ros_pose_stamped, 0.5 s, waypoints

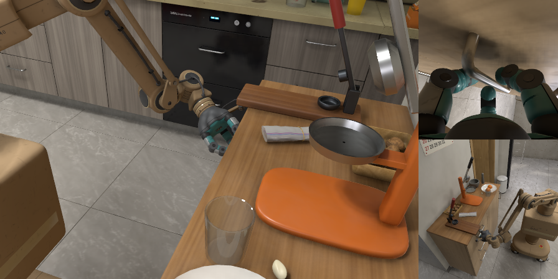R 437 -526 134, -47 -77 -44, -76 10 64, 24, tips 0 -23 118, 19 11 118, -19 11 118. Camera -328 -679 666, 80 23 -55, 31 -95 6
pose: {position: {x: 0.4371, y: -0.5263, z: 0.1339}, orientation: {x: 0.666, y: -0.524, z: 0.060, w: 0.527}}
gripper: {position: 0.0239}
thumb: {thumb_x: 0.0000, thumb_y: -0.0231, thumb_z: 0.1183}
index: {index_x: 0.0189, index_y: 0.0109, index_z: 0.1178}
middle: {middle_x: -0.0191, middle_y: 0.0110, middle_z: 0.1178}

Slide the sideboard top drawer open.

pose: {position: {x: 0.4373, y: -0.5265, z: 0.1334}, orientation: {x: 0.666, y: -0.524, z: 0.060, w: 0.527}}
gripper: {position: 0.0000}
thumb: {thumb_x: 0.0000, thumb_y: -0.0030, thumb_z: 0.1039}
index: {index_x: -0.0052, index_y: -0.0033, index_z: 0.0932}
middle: {middle_x: 0.0044, middle_y: -0.0030, middle_z: 0.0943}
